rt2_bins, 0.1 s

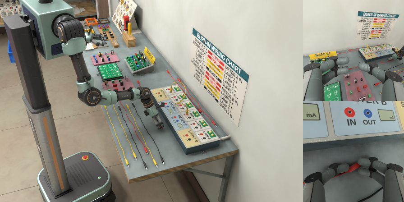R 448 -429 7, 25 -40 -88, -39 -88 29, 18, tips 0 -18 129, 12 17 130, -12 17 130. L 423 148 323, 77 -54 -33, -57 -82 0, 18, tips 0 18 130, 12 -17 130, -12 -17 130. Base. Camera -382 -1540 1197, 46 67 -59, 82 -57 0

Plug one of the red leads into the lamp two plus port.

0 121 130 129 128 128 128 218 128 129 129 128 128 128 128 128 128 128 128 128 128 128 128 218 128 128 128 128 128 128 128 128 128 128 128 128
